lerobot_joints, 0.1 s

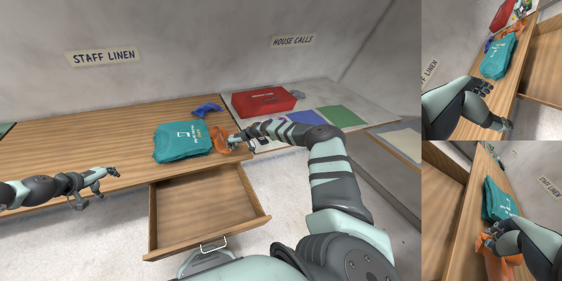R joints 95 42 46 67 11 -31 -98, 594 -268 889, 3 4 -100, 56 83 5, 0, tips 16 39 102, 22 49 105, 3 48 105, -10 44 102. L joints 157 56 5 125 20 0 -66, 451 280 1024, 1 0 -100, -88 48 -1, 71, tips 12 2 104, 18 -81 106, 3 -81 105, -11 -81 102. Torso joints 797. Base. Head -15 48. Camera 131 -21 1528, 64 -17 -75, -26 -97 0
{"right_j1.pos": 95.2, "right_j2.pos": 42.4, "right_j3.pos": 45.9, "right_j4.pos": 66.9, "right_j5.pos": 10.8, "right_j6.pos": -31.0, "right_j7.pos": -98.3, "right_grip.pos": 0, "right_thumb_x.pos": 15.8, "right_thumb_y.pos": 38.8, "right_thumb_z.pos": 101.8, "right_index_x.pos": 22.3, "right_index_y.pos": 48.5, "right_index_z.pos": 105.0, "right_middle_x.pos": 3.2, "right_middle_y.pos": 47.9, "right_middle_z.pos": 104.7, "right_ring_x.pos": -10.1, "right_ring_y.pos": 44.0, "right_ring_z.pos": 102.1, "left_j1.pos": 157.3, "left_j2.pos": 55.6, "left_j3.pos": 5.4, "left_j4.pos": 124.9, "left_j5.pos": 19.9, "left_j6.pos": 0.4, "left_j7.pos": -65.9, "left_grip.pos": 87, "left_thumb_x.pos": 12.4, "left_thumb_y.pos": 2.2, "left_thumb_z.pos": 104.4, "left_index_x.pos": 17.7, "left_index_y.pos": -81.1, "left_index_z.pos": 105.6, "left_middle_x.pos": 3.2, "left_middle_y.pos": -80.7, "left_middle_z.pos": 105.3, "left_ring_x.pos": -10.8, "left_ring_y.pos": -81.1, "left_ring_z.pos": 102.2, "t1.pos": 796.5, "forward.pos": 0.0, "left.pos": 0.0, "turn_left.pos": 0.0, "pan.pos": -15.1, "tilt.pos": 48.0}

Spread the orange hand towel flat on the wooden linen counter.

{"right_j1.pos": 98.9, "right_j2.pos": 45.0, "right_j3.pos": 45.7, "right_j4.pos": 70.3, "right_j5.pos": 12.0, "right_j6.pos": -29.9, "right_j7.pos": -97.0, "right_grip.pos": 0, "right_thumb_x.pos": 16.6, "right_thumb_y.pos": 58.3, "right_thumb_z.pos": 91.4, "right_index_x.pos": 17.2, "right_index_y.pos": 33.1, "right_index_z.pos": 98.0, "right_middle_x.pos": 3.4, "right_middle_y.pos": 41.2, "right_middle_z.pos": 101.6, "right_ring_x.pos": -10.1, "right_ring_y.pos": 43.7, "right_ring_z.pos": 102.0, "left_j1.pos": 157.2, "left_j2.pos": 55.6, "left_j3.pos": 5.4, "left_j4.pos": 124.9, "left_j5.pos": 19.9, "left_j6.pos": 0.4, "left_j7.pos": -65.9, "left_grip.pos": 87, "left_thumb_x.pos": 12.5, "left_thumb_y.pos": 2.1, "left_thumb_z.pos": 104.4, "left_index_x.pos": 17.7, "left_index_y.pos": -80.7, "left_index_z.pos": 105.6, "left_middle_x.pos": 3.3, "left_middle_y.pos": -81.0, "left_middle_z.pos": 105.2, "left_ring_x.pos": -10.8, "left_ring_y.pos": -81.1, "left_ring_z.pos": 102.2, "t1.pos": 796.6, "forward.pos": -0.1, "left.pos": 0.1, "turn_left.pos": 0.0, "pan.pos": -15.1, "tilt.pos": 47.9}
